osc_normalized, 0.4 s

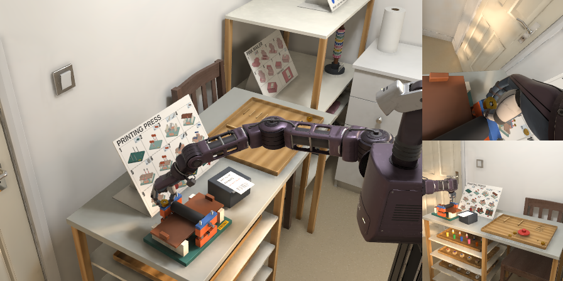R 694 -205 115, 0 1 -100, 100 9 0, 19, tips 11 24 104, 21 54 105, 6 57 106, -8 34 51, -18 33 45. Base. Camera 476 991 1153, 5 -83 -55, -100 -6 0

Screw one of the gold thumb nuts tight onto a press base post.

[0.001, 0.004, 0.003, 0.003, 0.001, -0.472, 0.96, 0.010, 0.032, -0.023, 0.001, -0.010, -0.003, 0.001, -0.016, -0.011, 0.001, 0.003, -0.014, -0.002, 0.004, -0.012, 0.000, 0.000, 0.000]
